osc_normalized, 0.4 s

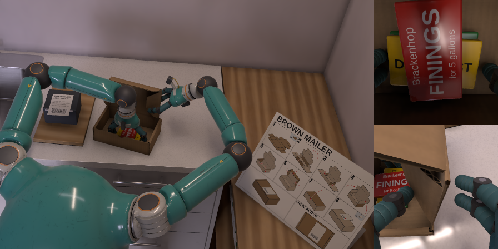R 580 -41 1031, -5 78 -62, 100 6 0, 45, tips 0 -33 146, 12 29 147, -12 29 146. L 473 15 929, 14 1 -99, 3 -100 0, 107, tips 0 62 146, 12 -61 147, -12 -63 145. Base. Camera -697 -504 2246, 70 18 -69, 34 -94 9

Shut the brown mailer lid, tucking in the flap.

[-0.051, -0.388, 0.152, 0.025, 0.178, -0.003, 0.33, 0.000, 0.010, -0.006, 0.000, 0.000, 0.000, 0.000, 0.000, 0.000, 0.000, 0.000, 0.000, 0.000, 0.000, 0.000, -0.65, 0.000, 0.000, 0.000, 0.000, 0.000, 0.000, 0.000, 0.000, 0.000, 0.000, 0.000, 0.000]
